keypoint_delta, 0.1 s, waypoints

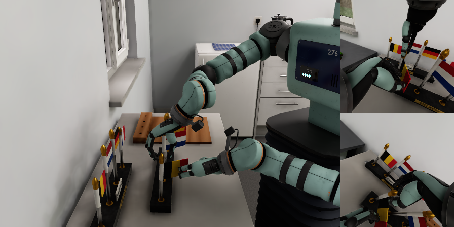R -28 421 710, 0 100 0, -100 0 10, 25, tips 12 21 104, 20 58 105, 5 58 104. L 38 472 720, -50 53 68, 80 0 59, 13, tips 12 -26 105, 18 -52 105, 4 -52 105. Base. Camera 589, 0 38 92, 100 1 0

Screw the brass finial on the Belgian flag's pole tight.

R499500502506500512498500486t500499500i500500500m500500500 L500500501504502502496502496t500499500m500500500 B500500501
